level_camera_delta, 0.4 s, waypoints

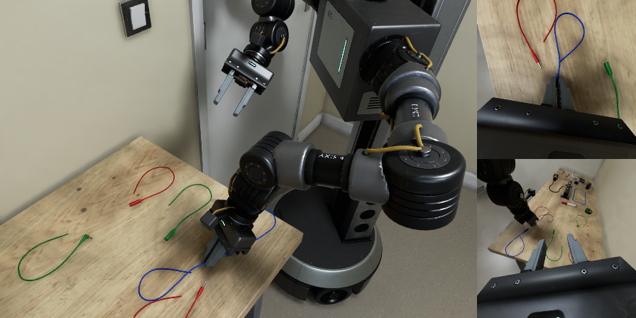R -14 459 670, -46 45 -76, -86 -43 27, 41. L -45 672 406, -44 87 -22, -45 1 89, 6. Camera 698, 1 68 73, 100 -2 0

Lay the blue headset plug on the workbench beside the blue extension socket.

R500500500500500500500 L500509500500500500494
